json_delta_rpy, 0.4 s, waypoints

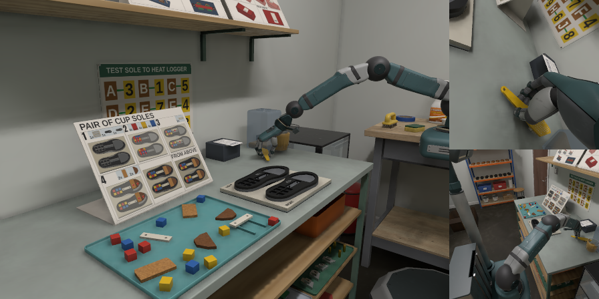R 711 356 21, 13 -14 -98, 74 68 0, 15, tips 16 32 124, 24 62 125, 7 63 125. Base. Camera -62 1590 422, 62 -75 -25, -77 -64 0

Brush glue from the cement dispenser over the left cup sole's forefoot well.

{"arm": {"position": {"x": 0.3, "y": 0.1, "z": 38.7}, "rotation": {"roll": 0.0, "pitch": -0.1, "yaw": 0.0}, "grip": 0.01, "thumb": {"thumb_x": 0.0, "thumb_y": 14.0, "thumb_z": -5.0}, "index": {"index_x": -1.0, "index_y": -7.0, "index_z": -2.0}, "middle": {"middle_x": -1.0, "middle_y": -9.0, "middle_z": -3.0}}, "base": {"forward": 0.1, "left": 0.0, "turn_left": 0.0}}
